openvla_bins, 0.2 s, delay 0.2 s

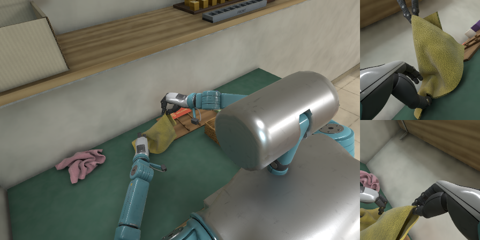R -63 -38 940, -47 46 75, -76 -64 -8, 0, tips 15 39 125, 26 48 125, 5 51 126. L -165 120 1023, -9 12 99, 19 98 -10, 48, tips 15 -16 124, 21 -79 125, 4 -79 125. Base. Camera 794, -6 -75 -66

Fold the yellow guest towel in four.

128 128 128 128 128 128 0 128 128 128 128 128 128 128 128 128 128 129 127 128 128 128 94 128 127 128 128 131 128 128 131 128 128 128 128
